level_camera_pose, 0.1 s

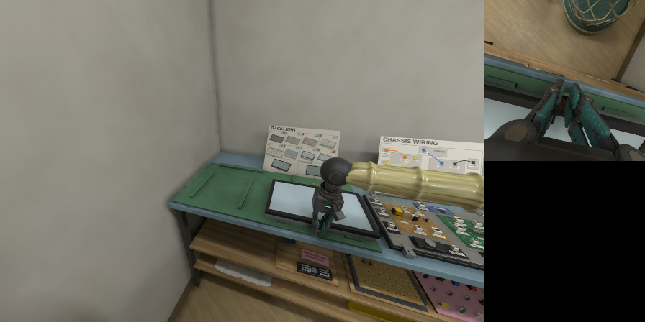R 282 480 414, 0 100 1, -95 0 31, 13. Base. Head -8 27. Camera 545, 0 46 89, 100 0 0
R570620354500600501405500531013 B500500500 E500500

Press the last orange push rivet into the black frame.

R570622354500600500405500531007
